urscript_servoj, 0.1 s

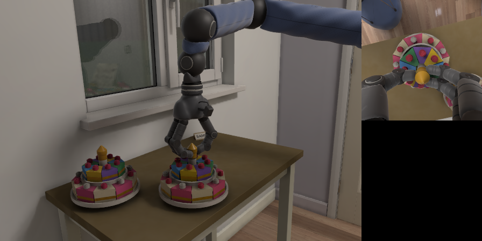R joints 105 21 -103 100 -79 12 126, 758 1 129, 2 3 -100, 73 68 3, 18, tips 0 -23 158, 15 18 160, -15 18 160. Torso joints 592. Base. Camera 595 790 441, 23 -94 -25, -97 -23 -4
servoj([1.8378, 0.3684, -1.7975, 1.7478, -1.3710, 0.2010, 2.1967])
rq_move(224)
set_thumb([0.000, -0.023, 0.158])
set_index([0.015, 0.018, 0.160])
set_middle([-0.015, 0.018, 0.160])
set_torso([0.592])
set_base([0.000, 0.000, 0.0000])

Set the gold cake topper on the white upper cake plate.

servoj([1.8348, 0.3684, -1.7926, 1.7534, -1.3743, 0.1846, 2.5862])
rq_move(249)
set_thumb([0.000, -0.013, 0.154])
set_index([0.015, 0.010, 0.156])
set_middle([-0.015, 0.009, 0.156])
set_base([0.000, 0.000, -0.0002])
